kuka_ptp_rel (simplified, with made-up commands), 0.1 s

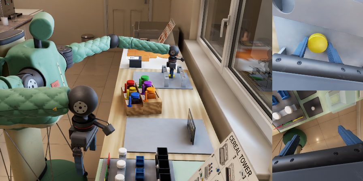R joints 15 109 -7 105 110 -92 12, 564 -685 292, 0 0 -100, 0 -100 0, 110. L joints 89 72 -95 75 91 -84 12, 777 755 23, -1 0 -100, 15 -99 0, 53. Torso joints 502. Base. Camera 825 -1337 860, -14 89 -43, 99 17 2

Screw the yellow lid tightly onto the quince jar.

L: PTP_REL {A1 0.18, A2 0.04, A3 0.16, A4 0.07, A5 -0.04, A6 -0.33, A7 0.03}
L: GRIP(41.8)
